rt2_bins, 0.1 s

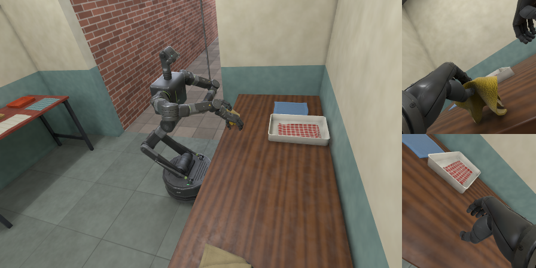R 552 -197 140, 8 5 -100, 99 14 9, 53, tips 15 13 124, 21 81 126, 4 81 125, -13 81 121, -28 83 109. L 453 77 108, 85 -12 -51, -51 3 -86, 4, tips 15 -37 124, 21 -56 127, 4 -56 126, -13 -49 121, -27 -49 110. Base. Camera 818 -1388 986, -33 75 -58, 94 31 -13

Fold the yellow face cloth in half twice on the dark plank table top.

0 128 128 128 128 128 128 115 128 128 128 128 128 128 128 128 128 128 128 128 128 128 128 136 125 135 129 132 128 255 128 128 128 128 128 128 128 128 128 128 128 128 128 128 128 128 128 128
